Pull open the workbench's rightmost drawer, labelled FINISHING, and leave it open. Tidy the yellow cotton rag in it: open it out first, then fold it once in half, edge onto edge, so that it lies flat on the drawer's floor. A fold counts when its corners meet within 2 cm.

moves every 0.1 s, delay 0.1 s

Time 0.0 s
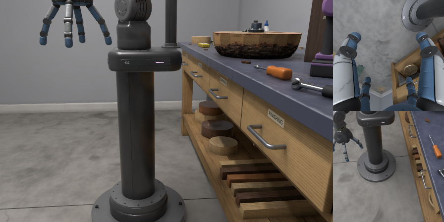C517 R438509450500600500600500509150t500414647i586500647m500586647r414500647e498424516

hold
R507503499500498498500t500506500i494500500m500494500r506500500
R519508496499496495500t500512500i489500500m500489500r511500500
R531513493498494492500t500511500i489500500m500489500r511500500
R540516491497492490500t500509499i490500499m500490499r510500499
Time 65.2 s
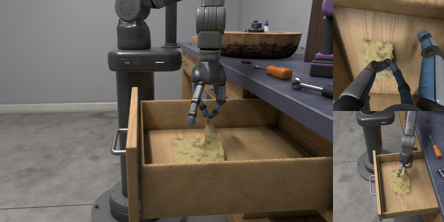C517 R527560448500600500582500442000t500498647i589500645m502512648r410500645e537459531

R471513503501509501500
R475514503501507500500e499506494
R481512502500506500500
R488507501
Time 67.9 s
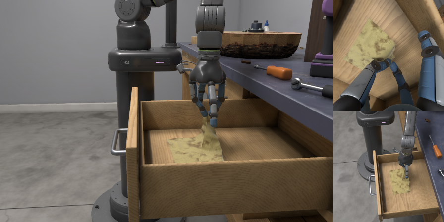C517 R528559447499600500599501513000t500499647i589500645m502512648r410500645e535455529

R511502500500477500500
R511504501500478500500
R513507502500478500500m497474484
R515511503500478500500e503507500
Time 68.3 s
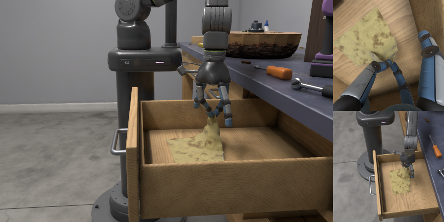C517 R532560447500600500592501540000t500500646i589500645m503513648r410500645e534455529

R514512503500478500500
R515513504500478500500
R515514504500478500500
R515517504500479500500
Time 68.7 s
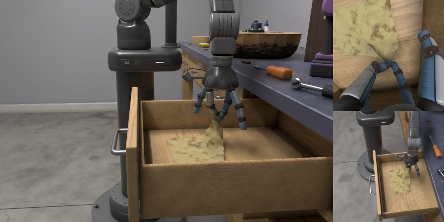C517 R538564448500600500575501566000t500502645i589500645m505512648r410500645e535457528

R516522504500482500500
R515526506500485500500
R513526506500489500500
R510521505500492500500
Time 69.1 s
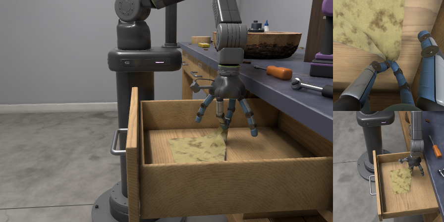C517 R543571449499600500560501580000t500502645i589500645m505513648r410500645e536461527

R507513503
hold
hold
hold
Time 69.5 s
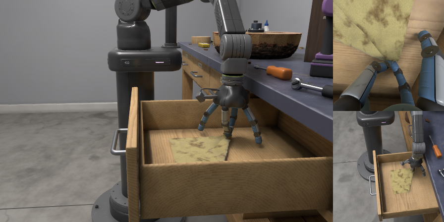C517 R546577451499600500554501584000t500502645i589500645m505513648r410500645e537464527

R495488498500506499500
R490477496500512500500
R485470494500518500500
R485472495500521500500
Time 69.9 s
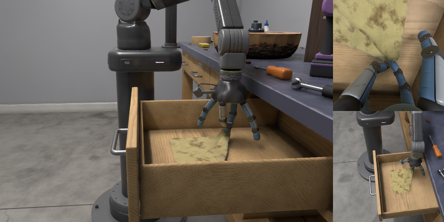C517 R543571450500600500564500577000t500502645i589500645m505513648r410500645e536461528

R485477495500524500500
R486482496500524500500
R486485496501524500500
R487487496500523500500
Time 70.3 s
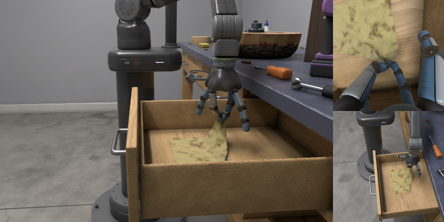C517 R538563448500600500584500555000t500502645i589500645m505513648r410500645e535457529

R487488497500523500500
R486491498500523500500
R485493497500524500500
R485495498500524500500
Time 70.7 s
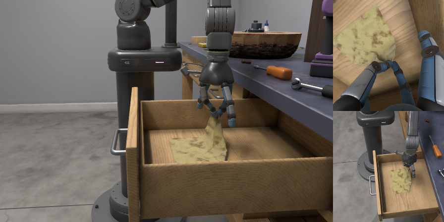C517 R533560447500600500596500528000t500502645i589500645m506513648r410500645e535455529

R485496498500523500500
R485497498500523500500
R485498498500523500500
R484499497500524500500
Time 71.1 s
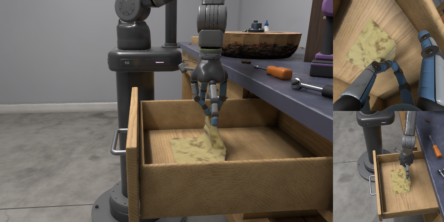C517 R528558447500600500600500503000t500502645i589500645m506513648r410500645e535455529

R482501497500523500500
R480504497500523500500
R478507497500523500500
R476509496500523500500
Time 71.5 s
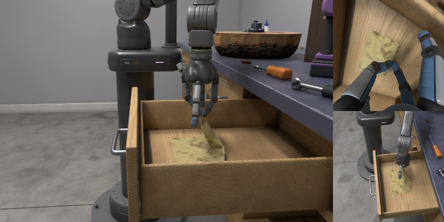C517 R521559446500600500596500471000t500503645i589500645m506512648r410500645e534456528

R470517494500517500500t500512492
R465525494500511500500e496516482
R467532495
R474532497500502500500
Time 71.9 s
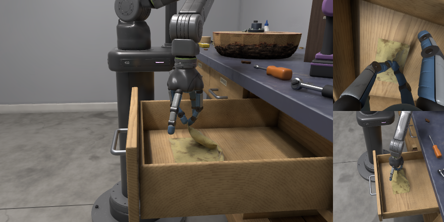C517 R509567445500600500589500455000t500503645i589500645m506512648r410500645e533461522

R482529498
R488523499
R494515500
hold
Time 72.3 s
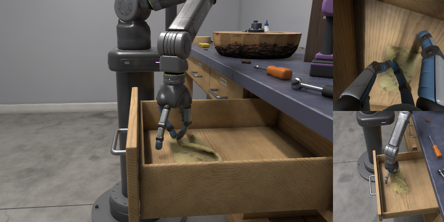C517 R504576445500600500589500455000t500503645i589500645m506512648r410500645e531465518

hold
hold
Rt500511492
Rt500503496i507500497m494482489r494500497
Rt500487501i514500492m494497495r486500492
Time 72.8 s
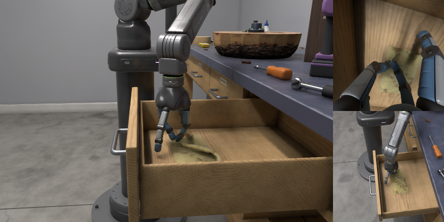C517 R504576445500600500589500455000t500503644i591500645m507512648r409500645e531466518

Rt500478503i519500488m493509498r477500485
Rt500479503i517500489m492512500r481500487
Rt500484502i512500491
Rt500493500i507500494m499505501r495500496
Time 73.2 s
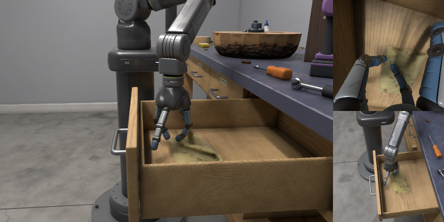C517 R504576445500600500589500455025t500480647i611500632m500521646r387500631e531466518

Rt500498500
hold
hold
R502488497500498500500t500494500m501506500
R505477494500496500500t500489500m501512500
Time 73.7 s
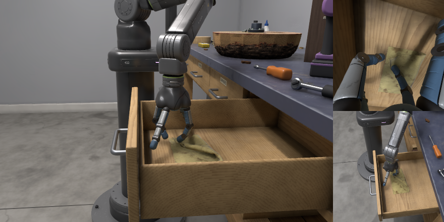C517 R504576445500600500589500455028t500478646i614500629m499522646r385500629e531466518

R510475491500490500500t500484500m500516500
R512482489500484500500t500483500m500518500
R512491490500480500500t500483500m500519500
R510495491500478500500t500483500m500519500
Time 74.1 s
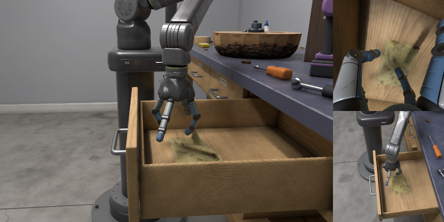C517 R507569442500600500594500465060t500461647i614500629m500537647r385500629e531462518

R510498494500477500500t500486500m500515500
R510499494500477500500
R510499495500478500500
R509499494500478500500m500502500
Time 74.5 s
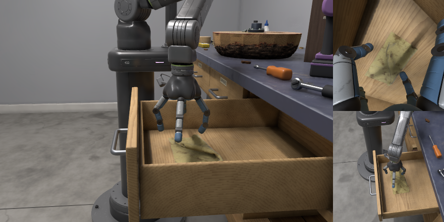C517 R510568439500600500600500492097t500443647i614500629m500556647r385500629e530462517

R509499494500478500500
R509499494500478500500
R509499495500478500500
R508499496500478500500
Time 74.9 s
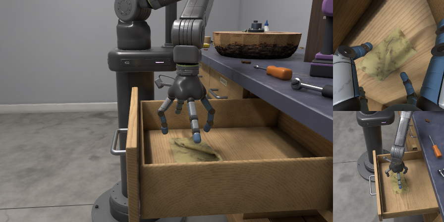C517 R514567437500600500598500519100t500442647i614500629m500558647r385500629e529462516

R507500497500478500500
R505501499500478500500
R504502500500478500500
R504502500500478500500
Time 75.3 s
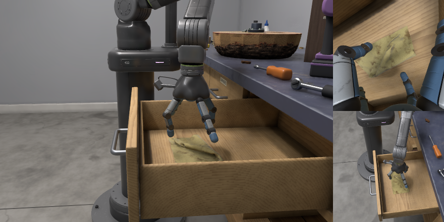C517 R516567435500600500587500549100t500442647i614500629m500558647r385500629e528461515

R504502500500477500500
R504501499500477500500
R504501500500478500500
R504501499500478500500
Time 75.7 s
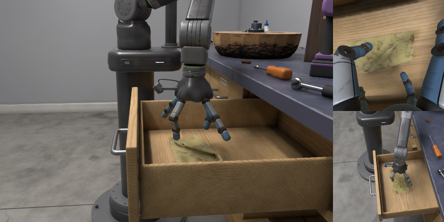C517 R518568435500600500570500571100t500442647i614500629m500558647r385500629e527460514

R504502500500478500500
R504502499500478500500
R505502500500478500500
R504501499500478500500e500501500
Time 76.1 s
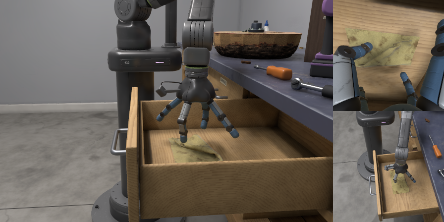C517 R519569435500600500551500586100t500442647i614500629m500558647r385500629e527460514

R504501500500478500500
R504502500500478500500
R504502500500479500500
R503501499500481500500
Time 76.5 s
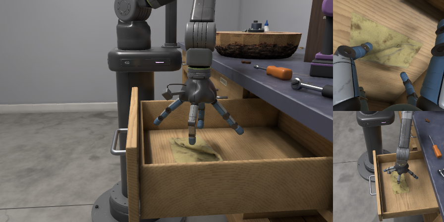C517 R521569435500600500522500597100t500442647i614500629m500558647r385500629e526460513

R503501500500484500500
R503501500500486500500
R503501500500489500500
R502501500500491500500
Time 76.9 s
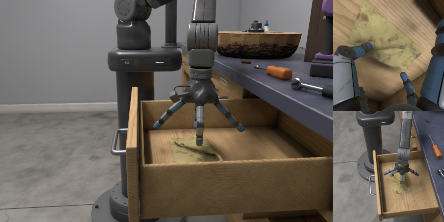C517 R522570435500600500504500600100t500442647i614500629m500558647r385500629e526459513

hold
R500500500
hold
hold
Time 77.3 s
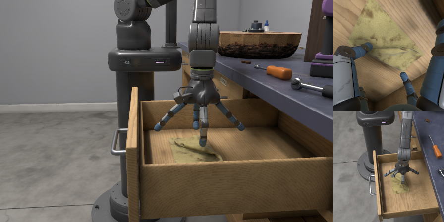C517 R522570435500600500496500600100t500442647i614500629m500558647r385500629e525459513

R500508500500499500500
R501516500500497500500
R502521501500496500500
R502520500500496500500
R502518500
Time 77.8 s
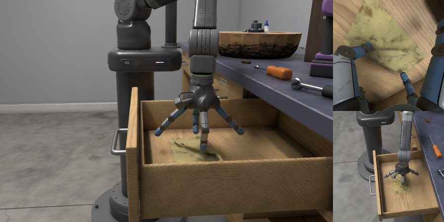C517 R522574435499600500493500600100t500442647i614500629m500558647r385500629e525462512

R501515500500498500500
R501509500
hold
hold
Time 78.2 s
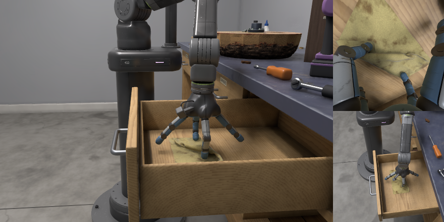C517 R523579434500600500491500600100t500442647i614500629m500559646r385500629e525465510

hold
R500504501
R500503501
Rm500499501
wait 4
R499504499500502500500t500493500m500505501
R497503496500505500500t500485499m500513500
R495503494501508500500t500478499m500521500
R494503493500511500500t500474497m500528498
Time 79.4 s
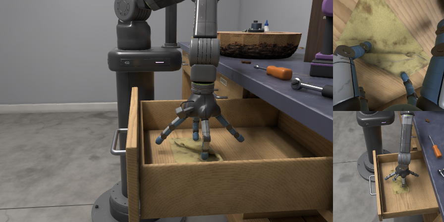C517 R523579434500600501493499600109t500436647i614500629m500561647r385500629e525465510

R493503493500512500500t500478497m500530495
R493503493500512500500t500488498m500523493
R492502493500511500500t500495499
R492502493500511500500t500501501m500496502
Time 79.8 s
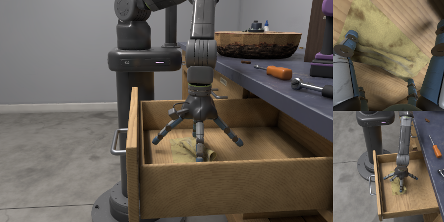C517 R520579431500600501508499600150t500408644i614500629m500597642r385500629e524468508

R491502493500511500500t500504502m500489505
R491502493501512500500t500506503m500489505
R492502495501510500500t500507503m500493502
R495503497t500507503m500496501
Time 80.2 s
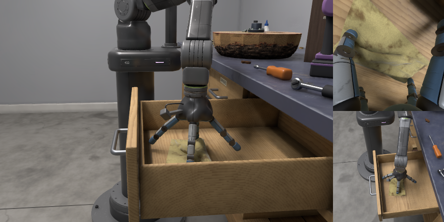C517 R518579429500600500520500598150t500408644i614500629m500590646r385500629e523469507

Rt500507503m500497501
hold
Rt500506503
Rm500497501
Rt500506502
R500503502502499500500t500506502
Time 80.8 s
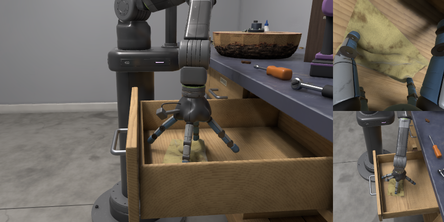C517 R517579428500600499524501597150t500412646i614500629m500587646r385500629e522469506

R502503502502496500500t500506502
R505503501502492500500t500506502
R509503501502489500500t500506502
R511503501502486499500
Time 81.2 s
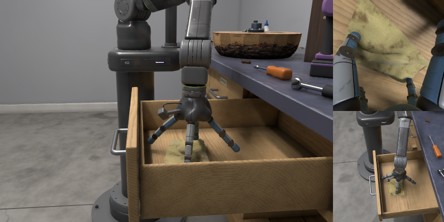C517 R518579427499600499517501598150t500414647i614500629m500586646r385500629e523469506

R512503501502486499500
R511503501502487499500
R509503502502489500500
R506503502502492500500
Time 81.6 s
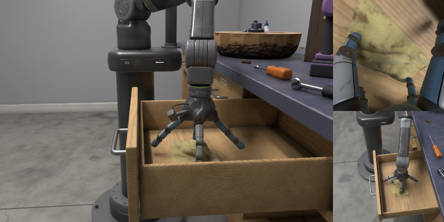C517 R521579427500600499503501600150t500415647i614500629m500585647r385500629e523469506

hold
Rt500503502
Rt500503501
Rm500499501
R500500500500500500500m500498500
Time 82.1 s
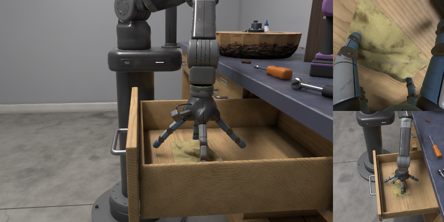C517 R522579427500600499499501600150t500415647i614500629m500585647r385500629e523469506

R500491500502500500500t500506500m500493500
R501480501503500500500t500511500m500488500
R502474499503505500500t500510499m500489499
R503475497502512500500t500508499m500489499
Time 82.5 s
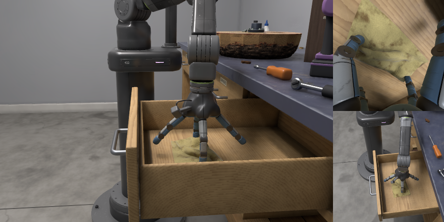C517 R522574427500600501501499600132t500426647i614500629m500574647r385500629e522467507

R502484495501518500500t500506500m500489500
R502492494501520500500t500505500m500488500
R503498493501522500500t500506500m500487500
R503501493500522501500t500507500m500488500
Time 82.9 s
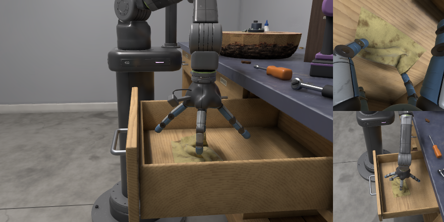C517 R522570426500600502521498598114t500432647i614500629m500562647r385500629e522466507

R503501493500523501500t500508500m500488500
R502501494500522501500t500508500m500488500
R502501493500522500500t500508500m500488500
R503502494500522500500t500508500m500488500
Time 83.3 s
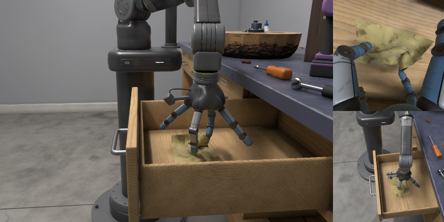C517 R523570423500600502547498588090t500442647i614500629m500548647r385500629e522469505

R503501493500523500500t500508500m500488500
R503500493500523501500t500510500m500488500
R502501493500522501500t500512500m500495500
R503501494500522500500t500512500m500495500
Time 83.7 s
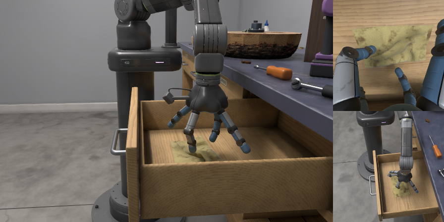C517 R524570421500600502570498571064t500453647i614500629m500534647r385500629e521472504

R503501494500522500500t500513500
R503501494500522500500t500503499m500495499
R502501494500522501500t500512495i497500503m500480492r503500502
R502501493500522501500t500504500i501500500m500501500r501500500
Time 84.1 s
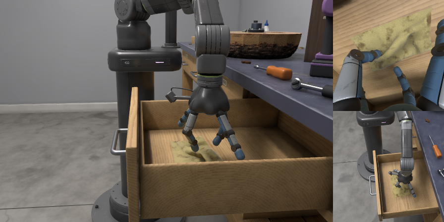C517 R525571418500600502587499549048t500465646i614500629m500529646r385500629e520475503

R502501494500521500500t500506499i499500501m500495498r501500500
R502501494500520500500t500498502i500500499m500510503r498500499
R503500495500517500500t500499501i501500499m500506502
R502500496500515501500i503500498r499500499
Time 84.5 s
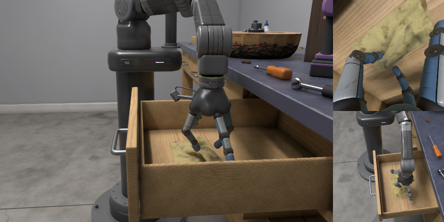C517 R526571416500600502597499523042t500470646i611500632m500528645r385500629e518479501

R501501497500512500500i503500498
R501501497500510500500i502500498
R501500498500506500500
R501500499
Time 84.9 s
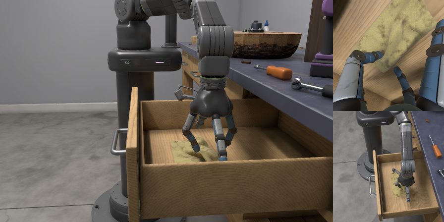C517 R526571415500600502599499511044t500470646i613500630m500530646r386500629e517480500

Ri503500498
hold
Ri502500498
hold
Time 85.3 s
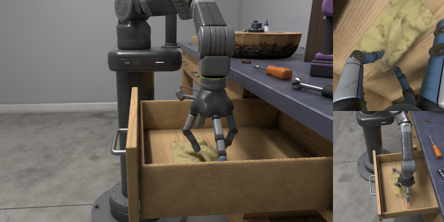C517 R526571415500600502600500509044t500470646i614500629m500530646r386500629e517480500

R500501498499499501500t500506500m500494500
R500504495498496502500t500511500m500489500
R500507493498495503500t500505499i498500502m500493498r501500501
R500509493498495504500t500501500i499500500m500499500r500500501
R500510494498496503500t500503500m500497500
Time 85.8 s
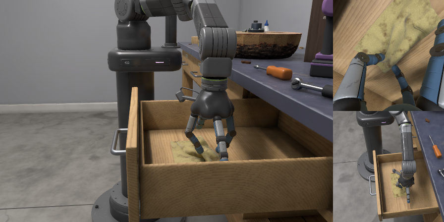C517 R526573413497600501599503514028t500477646i614500629m500522645r386500629e516483499

R500510496498496502500t500508497i499500501m500490496r502500502
R499511497t500500501i501500499m500501500r501500500
R499511499t500499501m500501501r500500499
R500508499t500507497i498500502m500490496r502500501
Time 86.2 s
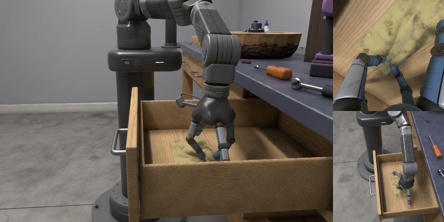C517 R526576412495600499598505518019t500482645i614500630m500517644r387500630e516485499

Rt500501500i501500500m500500501r498500499
Rt500505498i499500501m500495498r499500500
Rt500507497i494500505m500492496r504500503
Rm500490495r506500505
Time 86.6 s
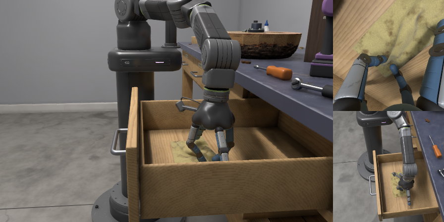C517 R526578412495600499598505518014t500485644i613500630m500515644r386500629e515487498

Rt500504499i494500505m500494498r506500505
R500501500t500491505i505500496m500510506r496500497
Rt500490505
R500503500
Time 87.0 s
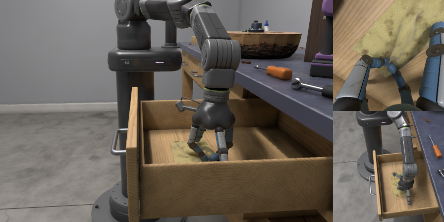C517 R526578412495600499598505518011t500486645i611500632m500512644r388500632e515487498

R500503500r498500498
R500503500
R499503500m500502501
R499503500m500503501
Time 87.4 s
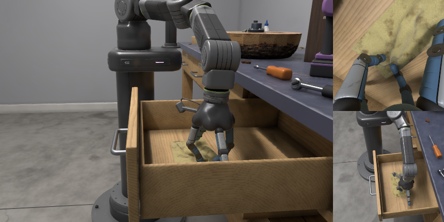C517 R526579411495600499598505518020t500481647i614500629m500517646r386500629e515487498

R499503500500500501500m500504501
hold
Rm500504502
Rm499505502
Rm499505503
Rt500503500m499502502
R501503501500500501500t500505500m500498502
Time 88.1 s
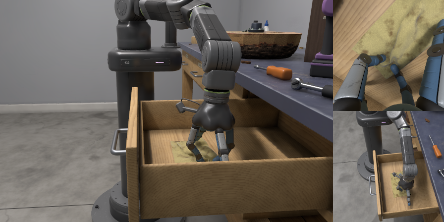C517 R526579411494600499598506518020t500481647i614500629m500517645r385500629e515488498

R502503501500500502500t500505500
R503503502t500505500m500497501
R502502501t500505500m500497501
R502503501t500505500m499497501
